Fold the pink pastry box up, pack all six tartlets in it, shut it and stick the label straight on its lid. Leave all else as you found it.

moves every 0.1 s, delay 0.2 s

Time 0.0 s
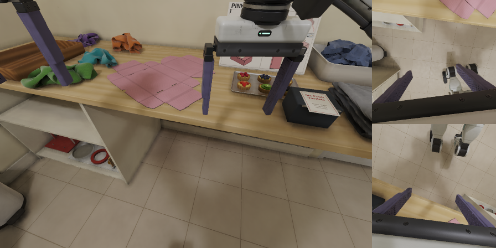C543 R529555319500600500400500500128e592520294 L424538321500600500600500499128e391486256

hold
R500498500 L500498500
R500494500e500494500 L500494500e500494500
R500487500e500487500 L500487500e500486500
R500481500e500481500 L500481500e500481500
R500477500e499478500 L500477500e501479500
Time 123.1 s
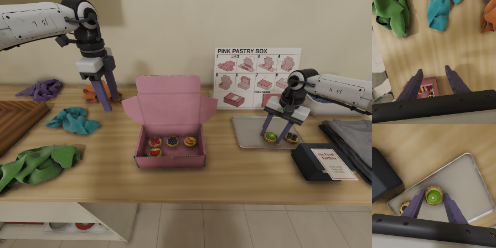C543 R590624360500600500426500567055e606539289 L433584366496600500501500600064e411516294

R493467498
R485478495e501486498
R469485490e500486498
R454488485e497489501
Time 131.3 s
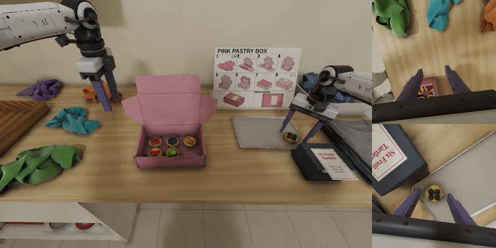C543 R613622359500600500428500569075e610539285 L433583366496600500501500600064e411516294

R500500500
R500500500500500500497
hold
R500500500500500500497
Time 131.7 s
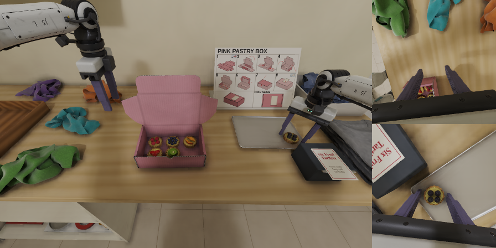C543 R613624360500600500428500569069e609541286 L433583366496600500501500600064e411516294

hold
R500500500500500500497
hold
R500500500500500500497
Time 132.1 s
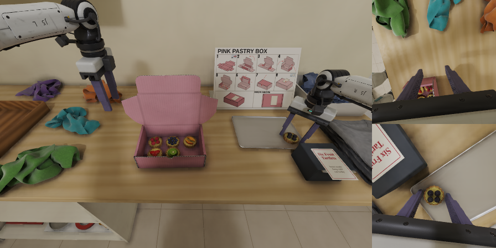C543 R613624360500600500428500569063e609541286 L433583366496600500501500600064e411516294

hold
R500500500500500500497
hold
R500500500500500500497
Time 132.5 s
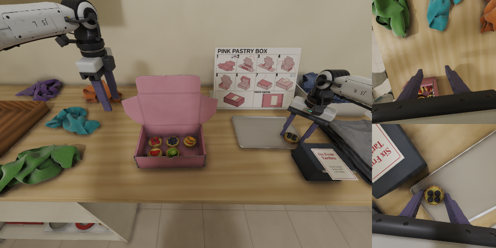C543 R613624360500600500428500569057e609541286 L433583366496600500501500600064e411516294

hold
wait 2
R499482500e503488498
R497466499e504479498
R492467498
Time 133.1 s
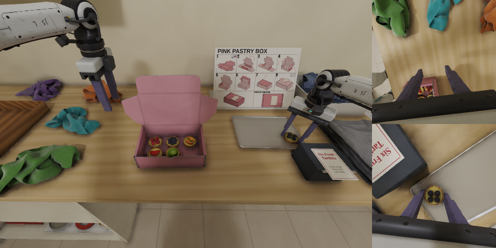C543 R612621359500600500428500569055e609539286 L433584366496600500501500600064e411516294

R483479495
R465487492
R448490488
R437490486
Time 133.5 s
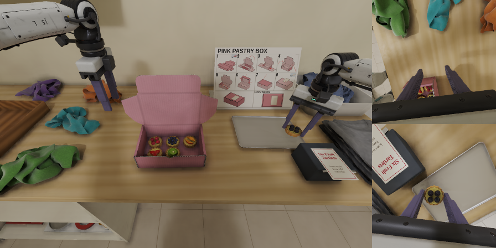C543 R604610358500600500428500569055e612532283 L433583366496600500501500600064e411516294

R432490485
R430490484
R430490484
R430491484e477489515
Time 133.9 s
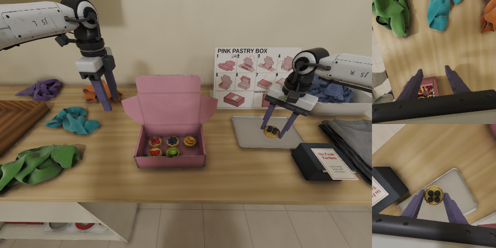C543 R575606351501600500428500569055e609528285 L433583366496600500501500600064e411516294

R429491484e472489517
R430491484e468492518
R430493485e463493518
R429497490
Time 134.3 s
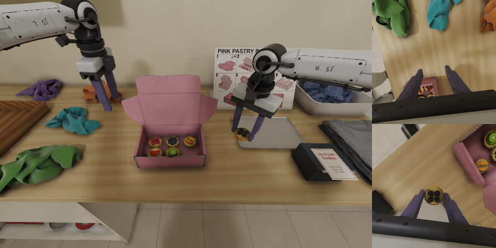C543 R544602344501600500428500569055e597524292 L433584366496600500501500600064e411516294

R428501494
R428504495
R433504496
R459503498
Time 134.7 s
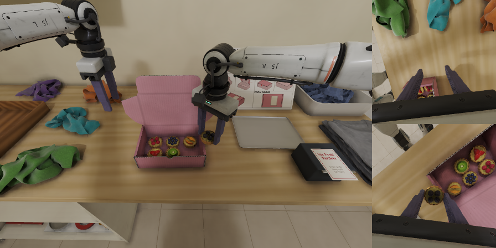C543 R513602340501600499428501569055e575524300 L433584366496600500501500600064e411516294

R487501500
hold
hold
hold
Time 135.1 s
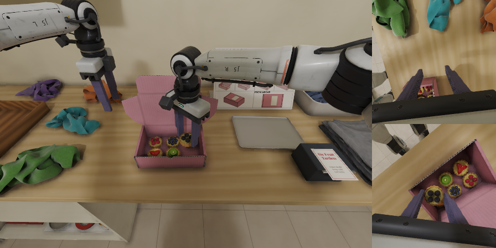C543 R502603339500600500428501569055e566525301 L433584366496600500501500600064e411516294

hold
R502517499
R503534497
R505538495500501500500
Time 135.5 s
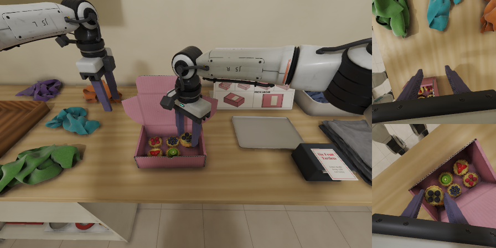C543 R502603340500600500428500569055e566525301 L433584366496600500501500600064e411516294

R505531496e503511501
R503524498
R501519500
R501514502
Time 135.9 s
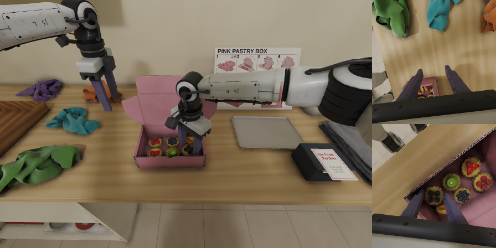C543 R504620338500600500428500570055e567533302 L433584366496600501501500600064e411516294

R500509503500500500510
R500504503
R500501502
R500501501
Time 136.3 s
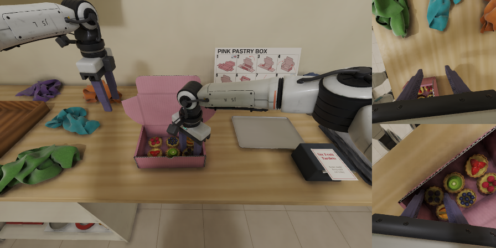C543 R504624339500600500428500570065e566535302 L433584366496600500501500600064e411516294

hold
hold
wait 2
R499485501
R497468502
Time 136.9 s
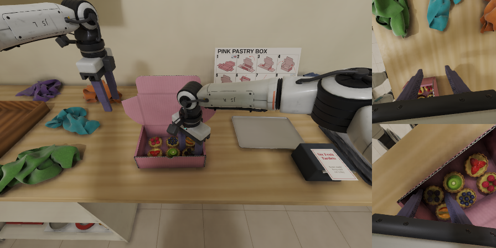C543 R504625339500600500428500570065e566536302 L433584366496600500501500600064e411516294

R495456504
R495455505500501500497
R502465504500504499500
R515477503500508499500
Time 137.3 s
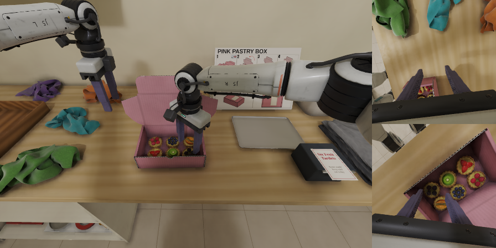C543 R502608341500600500429499570065e566528302 L433584366496600500501500600064e411516294

R536482501500516500500
R553482499500523500500
R563483499500526499497e548484485
R563483500500526498500
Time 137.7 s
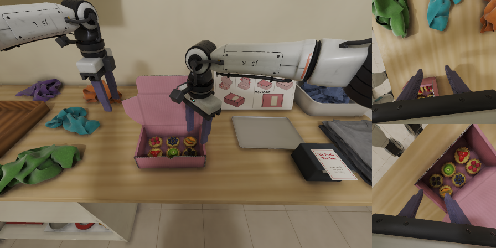C543 R517598341501600501447499585062e578522299 L433584366496600500501500600064e411516294

R548484505500522499497
R531487511499516499500
R518488520499513499500
R510488528500511499507
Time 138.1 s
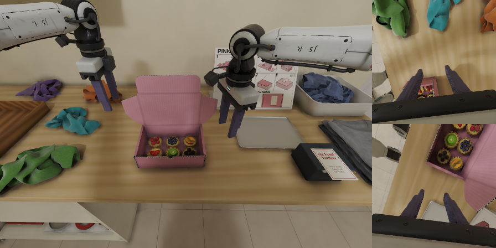C543 R538591344502600501477500597056e592517293 L433583366496600500501500600064e411516295

R504487536501510499500
R501487541501510499500
R500487541500509499500
R499492525501505499500
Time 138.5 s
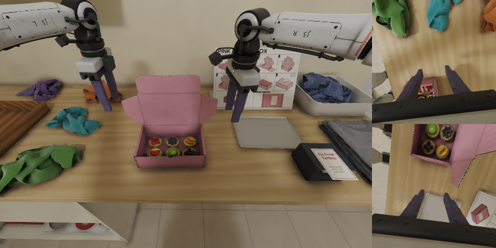C543 R541586356503600500492500600056e586517296 L433583366496600501501500600064e411516294

R499498508
hold
hold
R500500501500500500500
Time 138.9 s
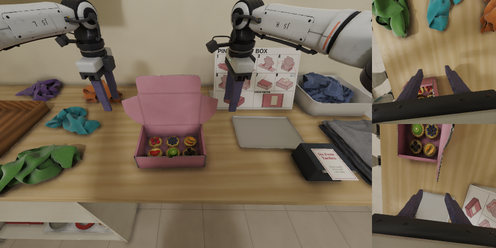C543 R540583365503600500498500600063e575519299 L433583366496600501501500600064e411516294

hold
hold
hold
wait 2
R499500499
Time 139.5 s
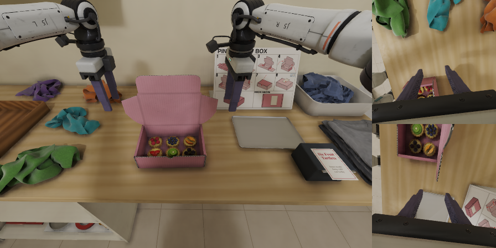C543 R541583365504600501498499600063e575519299 L433583366496600500501500600064e411516294

hold
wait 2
R489500501 L510500495500497500500
R477500501500499500494 L521500491500495500494e504492500
R471500500 L525500493500496500500
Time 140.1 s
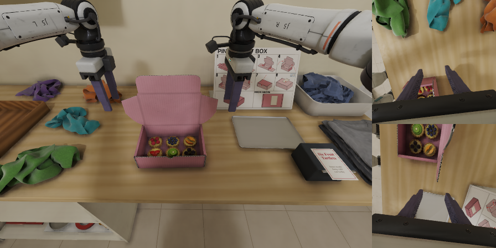C543 R540583365504600501498499600063e573519299 L434584366496600500501500600064e411516294

R472500500500500500486 L526500497499498500486
R473501500 L527500500
R475501500500500500460 L526501501500500500460
R484500500500500500460 L516500500500500500460
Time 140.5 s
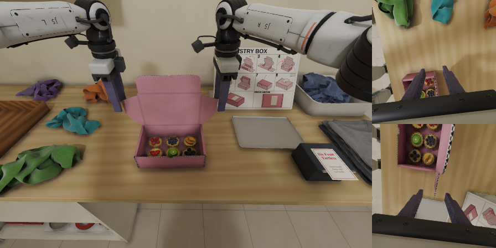C543 R528583365504600500498500600055e563520301 L445583363496600500496500600050e417514296

R494499500500500500472 L505500500500500499471
hold
R500500500
hold
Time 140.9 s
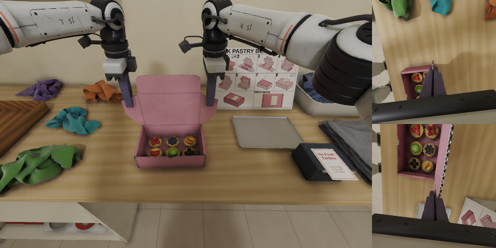C543 R522583365504600500498500600002e558520301 L451583363496600500496500600002e419514297

hold
R502500496500515500500 L502500496500485500500
R503500492500530500500 L506501492500470499500
R504500491500535500500 L509501491500466500500
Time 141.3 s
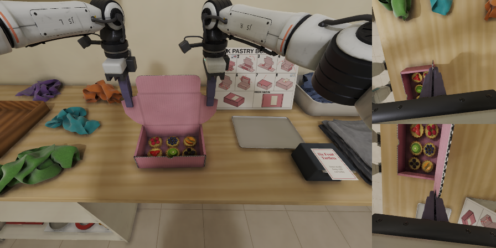C543 R522583365504600500500500600002e559520301 L451583363496600500493500600002e419514296

R504500491500536500500e512492497 L511501492500466500500
R502500492500537500500 L513501494500465500500
R501500492500537500500 L514501495500465500500
R501500493500537500500 L516500496500465500500e509493499
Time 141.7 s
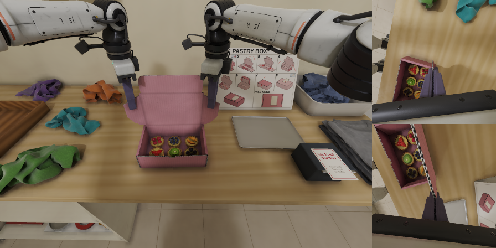C543 R524583361503600498551500586002e564517300 L455583360497600498445500583002e420512296

R501500495500537500500 L517500496500466500500
R500500496500536500500 L518500497500466500500
R498500497501536500500 L517501498501465500500
R498501495504537501500 L518502497504465499500
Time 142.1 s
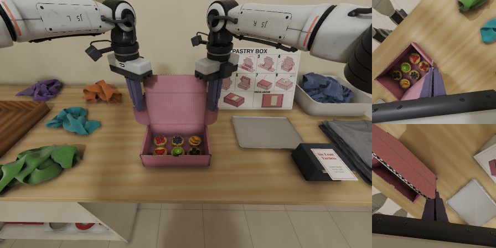C543 R524584358502600497585500552002e567516299 L461584358498600497413500550002e423510296

R499502493508534501500 L517503494508468499500
R501505490513521501500 L511506490513481499500
R503508487517508501500e533478484 L505508487517493499500
R505509484519502500500e530478482 L503510485519499500500e474485483
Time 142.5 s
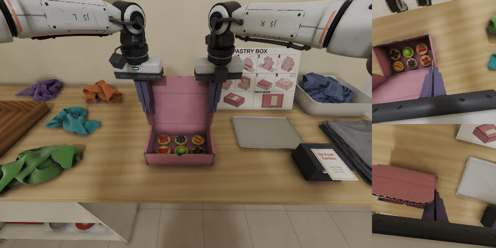C543 R523585355500600506600500498002e577510296 L469585356500600506400500498002e421504293

R506513483523501499500 L502514484523500501500e475494486
R506517482526501499500 L502518483526499501500e483494488
R504519482526501499500 L500519483526499500500e495493493
R503520485524501499500 L499521486524499501500e505501504
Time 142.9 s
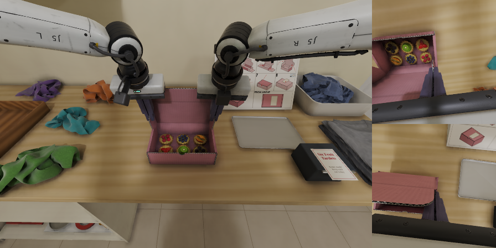C543 R525590349500592539600502495002e587501288 L471589349500592539400502497002e411499286

R503522489524501499500 L498522488523499501500e509515514
R502524491525501499500 L497524491525499500500e511535524
R501525493526501500500e477548528 L498525493526499500500e512556530
R500521495521501500500e484553524 L498521495521499500500e520547525
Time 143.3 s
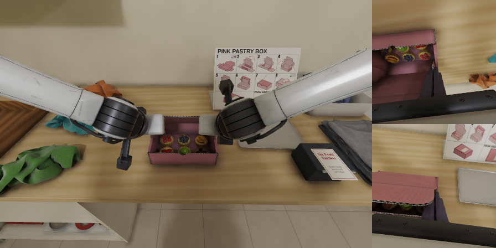C543 R525597343500574568600503496002e584501290 L472597343501574568400503498002e412501288

R500514497513501501500e491540514 L499514497513499499500e527521515
R501499502497501500500e509502499 L499499502497499500500e501491497
R502485505480501499518e527465482 L498485505480499501518e465474480
R502478508472501500500e531452474 L498478509472499501500e453475473
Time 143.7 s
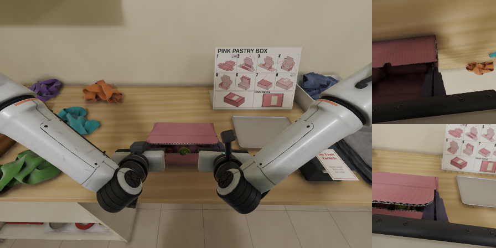C543 R525605340501549587600505497002e578519298 L471605341501549587400504499002e420516297

R502477511471501500500e528469477 L498478511471499500500e464488478
R500483509479501501500e519490487 L499483509479499499500e480497488
R499492505492500501500 L502491506492500499500e493501497
hold
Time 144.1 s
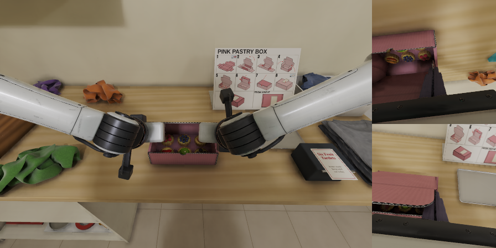C543 R526595344501579561600503495017e590505290 L471596344501579561400503497020e405509288

hold
L500499500
hold
hold
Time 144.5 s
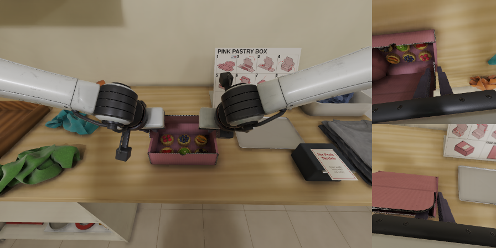C543 R525595344500581559600503495020e590505289 L471595345501581559400503497020e404509288

hold
R500497498 L500497499
R500483489 L499483490500501501500
R501469481 L498469481
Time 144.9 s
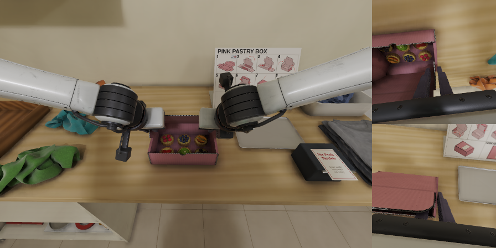C543 R525594344500581559600503495020e590505289 L471594344501581559400503497020e404509288

R503472482498499502500 L495472482500502499500
R509484489495500506500 L490485490499504497500
R519494496488500515500 L479495498498506492500e460511471
R526498498482500524506 L473500502498508488510e447524461
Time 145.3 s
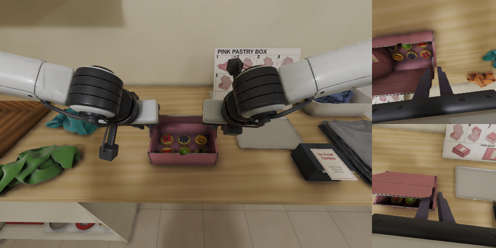C543 R527584337497582556600507495020e598501283 L469584338504581559400505501020e397505281

R519497498478500532500 L479505507499510486500e453529463
R508494499476501536510 L489510512498511485533
R502494501479501531500 L495513518498511484500
R499495501484500525500 L498514522498512483500
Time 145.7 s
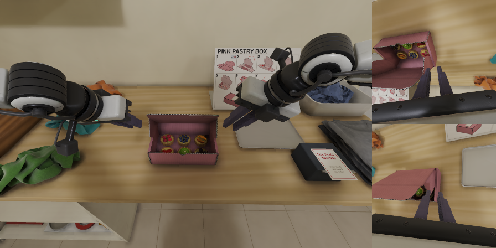C543 R535582336464587533590541488030e617511272 L461585340526579555403522513020e381513269

R497495499486500521500 L499514522498512483500
R497496499486500521505 L500513523499512483524e494535501
R497496499486500521500 L500514523499512483500e498543506
R497496500486500521500e501513501 L499515522499512482500e504544511
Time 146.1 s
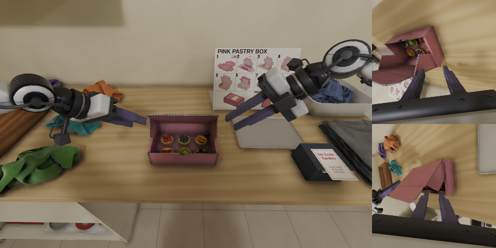C543 R534580336433574513569567474035e625525268 L460591349554571545416546528063e375524264

R497495500486500520505e499518504 L501513522499513482523
R497495500487500518500 L501512520500511484500
R498498499489500516500 L502510516500509487500
R498497499491500514500 L501508514500508488500
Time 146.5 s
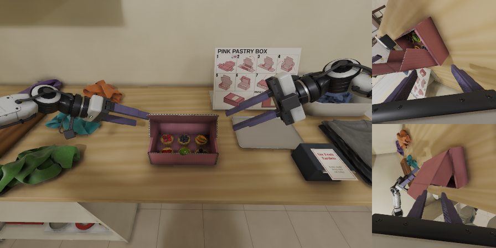C543 R533578336414551500546578458040e625533269 L460597359578554531437567540100e377542270

R498497499491500513500 L500508514499507489500
R498497499491501512500 L500509514499507490500
R498497500491501513505 L500509514499507490500
R497496499487500520500 L500506510500504492500
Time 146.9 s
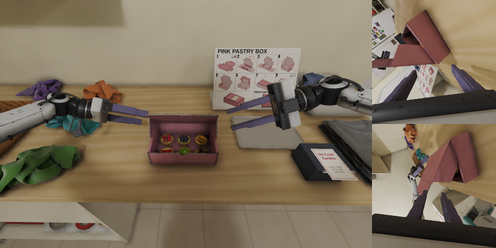C543 R532576336405529494528579445040e624542271 L460601366591538519458578546100e390556281

R495494499480500530500
R497495499482500526500 L499501502500500500500
R499498500492500512500
R500498500
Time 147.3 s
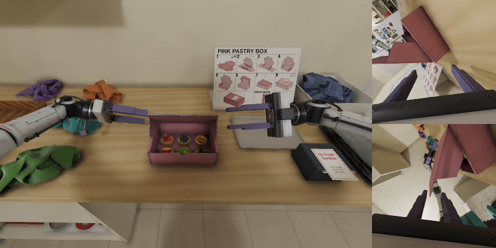C543 R531574335400496491503570428045e621551273 L460602368594531515466581548100e397560286

L499500500
R500500500500501500500
hold
hold
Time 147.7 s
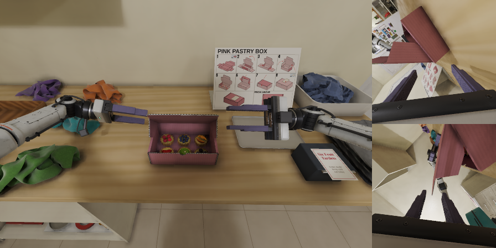C543 R531574336401490492499567426045e619554274 L460603369594531515466581547100e398560287

R497500499500499500489 L503500500
R486499499 L520500499500502500500
R473497499499500500477 L538501498500505500497
R468496499 L546501498500505500500
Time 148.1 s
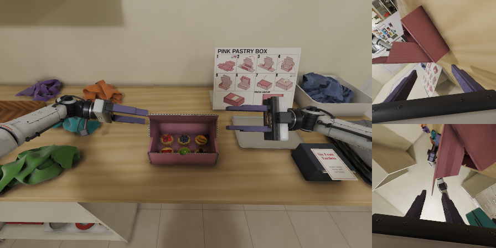C543 R529574336401490492499567426045e619555274 L463603368594531514466581548100e399560287

R470496500499500500460 L547501498499505500500
R481498500500500500472e495498506 L546500498499505500500
R494499500 L547500498500505500497
L547501498500505500500
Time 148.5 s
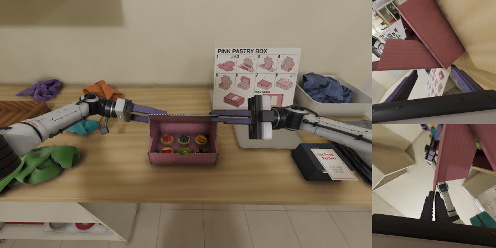C543 R517572335401490492499566425002e616555277 L484603367595531505471582550097e409561293

L543501498500505500500
L526500499500503500500
hold
hold
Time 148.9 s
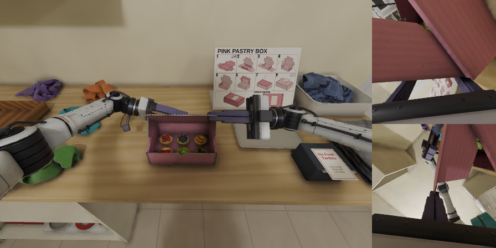C543 R517572335401489492499566425002e616555277 L501603367595531499474582551094e421562297

hold
hold
R500506495514499499500 L500501499501500500497
R500512490528499499500 L500501497502501500496
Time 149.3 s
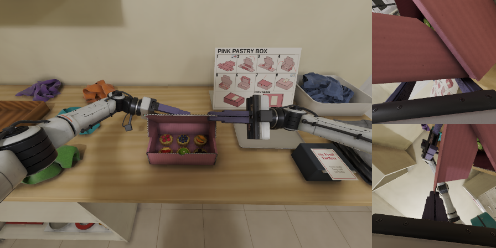C543 R517572335401489492499566425002e616555277 L501603367595531499474582551094e421562297

R500517487536500499500 L500502496502501500500
R499518489541500499500 L501502496502501500500
R499520492544500499500 L501502496503501500500
R500522494545500499500e501506496 L500501497503501500500
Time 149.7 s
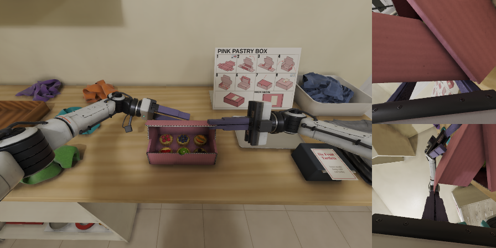C543 R517578330401495488499594467002e617558275 L501604365595531499475580554090e419562296

R500522497545500499500 L500501497503501500500
R500521500545500499500 L500501498503501500500
R500518504543500499500 L500501499501500500497
R500515508541501499500 L500500500500500500500
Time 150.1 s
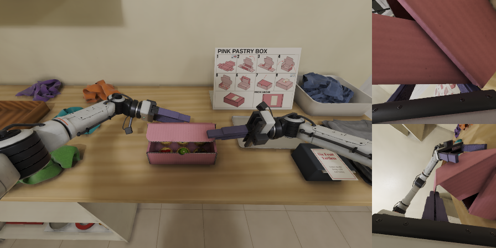C543 R517586329401503487500597525002e617561274 L501604364595531499475578558090e417563296

R500512510539501499500
R500510510534501499500
hold
R500500500497501500520
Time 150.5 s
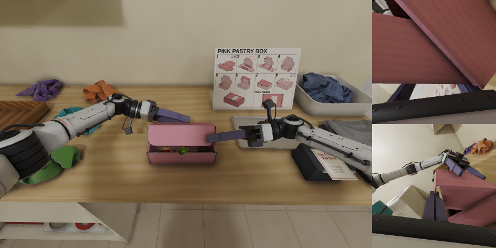C543 R517593332401511492500561579002e615566272 L501604364595531499475577558087e417563295

R500494495477501500500e503491502
R500490491463501500522
R500486491457501500500
R503485493459500500500
